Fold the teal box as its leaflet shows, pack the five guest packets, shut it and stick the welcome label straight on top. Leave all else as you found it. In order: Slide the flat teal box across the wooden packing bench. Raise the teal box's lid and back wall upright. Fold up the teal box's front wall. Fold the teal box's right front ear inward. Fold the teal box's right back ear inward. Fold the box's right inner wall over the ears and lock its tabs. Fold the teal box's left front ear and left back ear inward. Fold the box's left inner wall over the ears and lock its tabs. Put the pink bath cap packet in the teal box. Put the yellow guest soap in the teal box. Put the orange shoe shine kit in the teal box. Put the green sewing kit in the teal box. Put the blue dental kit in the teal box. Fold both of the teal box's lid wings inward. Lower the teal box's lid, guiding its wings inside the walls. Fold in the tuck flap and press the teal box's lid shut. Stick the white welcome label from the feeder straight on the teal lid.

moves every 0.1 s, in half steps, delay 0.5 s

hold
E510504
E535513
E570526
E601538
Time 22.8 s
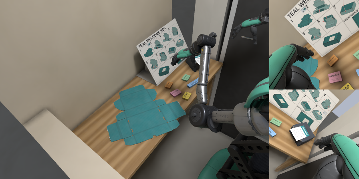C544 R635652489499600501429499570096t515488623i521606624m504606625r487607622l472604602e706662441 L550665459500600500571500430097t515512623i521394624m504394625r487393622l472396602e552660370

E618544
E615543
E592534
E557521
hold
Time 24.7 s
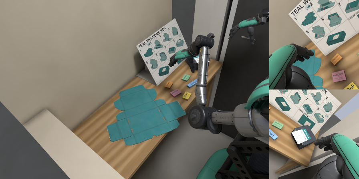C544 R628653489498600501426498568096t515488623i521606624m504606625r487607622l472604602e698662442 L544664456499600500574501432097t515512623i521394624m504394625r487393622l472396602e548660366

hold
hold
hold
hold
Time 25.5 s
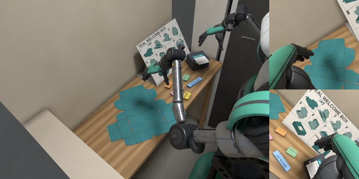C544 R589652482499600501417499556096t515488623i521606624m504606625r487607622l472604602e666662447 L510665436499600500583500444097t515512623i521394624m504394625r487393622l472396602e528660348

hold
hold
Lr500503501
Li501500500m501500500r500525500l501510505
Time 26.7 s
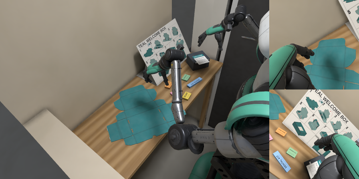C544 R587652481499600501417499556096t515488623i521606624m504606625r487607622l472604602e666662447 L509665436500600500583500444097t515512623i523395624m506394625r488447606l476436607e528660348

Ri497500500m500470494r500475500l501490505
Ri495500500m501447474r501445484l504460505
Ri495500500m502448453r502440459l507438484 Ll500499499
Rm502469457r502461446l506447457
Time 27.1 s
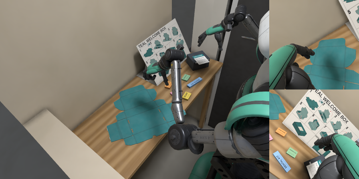C544 R587652481499600501417499556096t515488623i521606624m504606625r487607622l472604602e666662447 L509665436500600500583500444097t515512623i524395624m506394625r490460567l478462562e528660348

Rm501490474r501486461l503474456
Rr501498483l500497472
Rr501500495l500500492
Rm500500499l501500498
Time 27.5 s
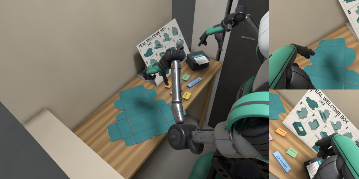C544 R587652481499600501417499556081t515488623i517605624m505563611r488566615l474578610e666662447 L509665436500600500583500444097t515512623i524395624m506394625r490460566l479462560e528660348

Rl501500498
hold
R499500498t500502501i500494502 L497500499t500498500i500504501m500502500
R484516495500506500500t500507502i500487502 L478510491499506498500t500493501i500510501m500507500e479494479
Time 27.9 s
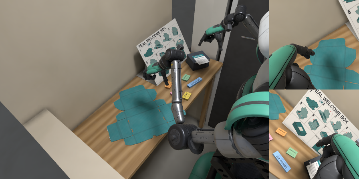C544 R587652481499600501417499556072t515488623i515605624m506544575r490540567l478539562e666662447 L509665436500600500583500444097t515512623i524395624m506394625r490460566l479461560e528660348

R464536491499512498500t500512501i500484498 L451524482497514499500t500489501i500514501m500512500e453484454
R442556486496520497500t500513501i500488496 L423538471496520497500t500485501i500512500m500512500e441478435
R429566482496524497500t500510500i500491489 L407546465496524495500t500487500i500511500m500512500e454486433
R422574478496526497500i501489484 L399550463497528495500t500488500i500511500m500512500e476500443
R423574475496526497500t500501497i501491487 L399552463498528496500t500487500i500511500m500512500
R426572472496526497500t500505493i500497493 L402552464498528496500t500494500i500504500m500511500
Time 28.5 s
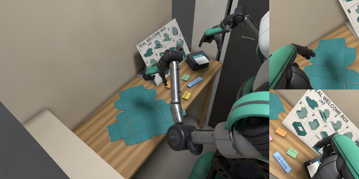C544 R585654481499600500418499558063t515491624i515596626m506544574r491540566l479539560e666662447 L507666435500600499581499442093t515508624i524402626m506398625r490460566l479461560e527659347

R426570463497526499500t501510485i500499498 L404554463496526497500t500496500i500504500m500505500
R426568454497526499500t501511484 L405556464496526497500t500497500m500504500
R427566447497524499500t500508493i500497499 L405558464496526497500t500499500i500502500m500501500
R430562443496522497500t499506504i501491498m500500498r500500498l500501498 L405560464498526496500t501488499i499506499m500507499r500500498l500500498
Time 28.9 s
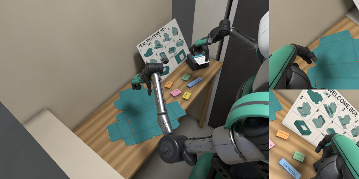C544 R571668477502600497429503570043t515504625i516579611m506544574r491540566l479539560e662662450 L489676428502600496570495429062t515492624i524417626m506414625r490460566l479461560e518657335

R433558437496522497500t500499500i500500501m501500500r499500500l500500499 L407560465498524496500t500498500i500501500m500501500r500501500l501500500
R435554432497522499500t500501498i500499500 L415556468497522499500r500500501
R436552429497522499500t500499494i499505501m500500501l500500501 L430546474497520499500r500500501l500500501
R438552428496522497500t500500496r500500501 L454528484498514501500
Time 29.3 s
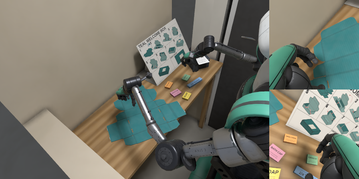C544 R557682470503600495443506582031t516515610i516577607m506544574r491540566l479539560e650666451 L470687421504600492556491417049t515485624i524422626m506422625r490460566l479461560e515655329

R438550428496522497500 L481512494500506500500t500501500
R445544433497520499500 L497502499
R454538442497516499500
R472524465
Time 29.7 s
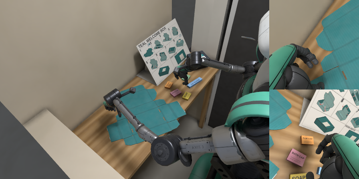C544 R543694457503600492456509590027t516517610i516574607m507544574r490540565l479539559e635673444 L452699414505599489541488410043t515482624i524424626m506424625r490460566l479461560e512650332

R488510486500504500500
hold
hold
R500500500
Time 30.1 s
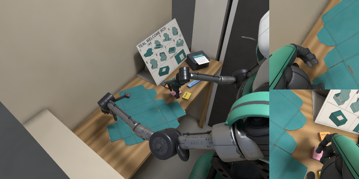C544 R531703443504599489470512595028t516517607i516577607m506544574r490540566l479539560e621677433 L448701413505599489537488408045t515483624i524424626m506424625r490460566l478461560e511647336

hold
Le509510509
Le517516516
L501500502e520518522
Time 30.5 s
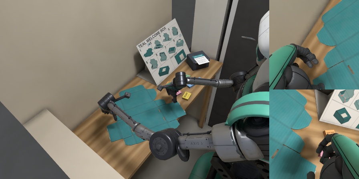C544 R529706440503599489473512596028t516517607i516577607m506544574r490540566l479539560e617678430 L448701413505599489537488408045t515483624i524424626m506424625r490460566l478461560e511647335

Le520516523
L500500500e521514525
Le517510521
hold
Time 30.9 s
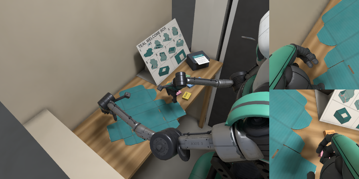C544 R529706440503599489473512596028t516517607i516577607m506544574r490540566l479539560e617678430 L448701412505599489537488408045t515483624i524423626m506424625r490460566l478461560e511647336

hold
hold
R493530504 L494518501497500508500
R488560508 L489540501495500516500
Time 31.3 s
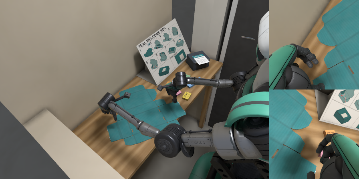C544 R529706440503599489473512596028t516517607i516577607m506544574r490540566l479539560e617678430 L448701413505599489537488408045t515483624i524423626m506424625r490460566l478461560e516651342

R488572508e504500505 L487562500493500521500
R492564506e503494521 L485566501494500521500
R497552504e504494518 L489558501495500513500
R501542502 L496542502497500508500
